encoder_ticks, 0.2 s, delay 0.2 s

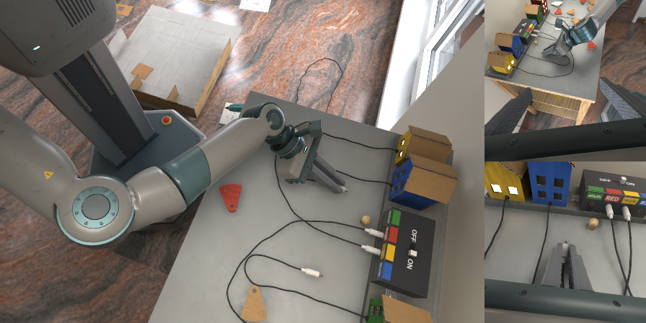R joints 72 -3 -100 80 -159 65 85, 720 209 18, 73 25 -63, 33 -95 0, 11. L joints -13 63 49 128 -72 88 -16, 418 419 272, 46 -58 -67, -74 -67 7, 128. Torso joints 681. Base. Camera 717 -118 701, -28 30 -91, 74 67 -1
2867,2013,913,2955,243,2788,3010,11,1896,2769,2606,3510,1234,3049,1867,128,681,0,0,2048

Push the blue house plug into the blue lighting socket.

2919,2042,932,2973,300,2781,2977,0,1896,2770,2606,3510,1234,3049,1868,128,681,0,0,2048
